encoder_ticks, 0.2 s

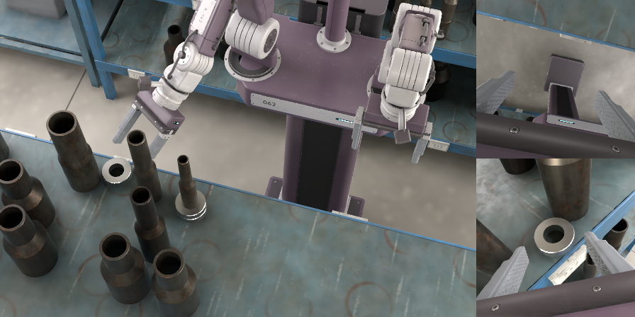R joints 15 -2 129 -70 15 81, 459 -359 1446, 63 -42 -65, -55 -84 0, 79. L joints 0 17 48 0 115 0, 388 187 1594, 0 0 -100, 0 -100 0, 110. Torso joints 988. Camera 1196 149 2869, -48 -16 -86, -29 96 -2
2218,2020,3521,1255,2218,2971,79,2048,2238,2598,2048,3356,2048,110,988

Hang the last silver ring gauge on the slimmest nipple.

2241,2078,3460,1434,2221,2785,79,2047,2240,2596,2048,3357,2049,110,988
